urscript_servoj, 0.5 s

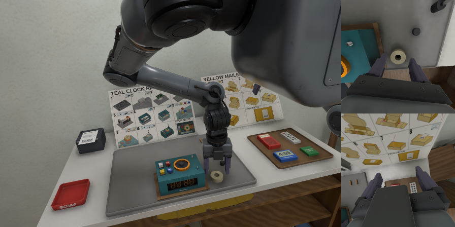R joints 8 -1 4 110 -3 -93 -1, 537 -260 214, 42 0 -91, 0 -100 0, 94. L joints 65 25 -116 113 -64 -35 -20, 256 101 54, 0 0 -100, -26 -96 0, 61. Torso joints 680. Base. Camera -278 320 557, 90 -12 -42, -18 -98 -10
servoj([0.1355, -0.0250, 0.0636, 1.9263, -0.0483, -1.6250, -0.0187]) # right
rq_move(0) # right
servoj([1.1360, 0.4308, -2.0172, 1.9716, -1.1231, -0.6030, -0.3449]) # left
rq_move(88) # left
set_torso([0.680])
set_base([0.000, 0.000, 0.0000])

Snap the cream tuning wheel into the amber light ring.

servoj([1.1180, 0.4294, -2.0254, 1.9411, -1.0937, -0.6092, -0.3789]) # left
set_base([0.000, 0.000, -0.0003])
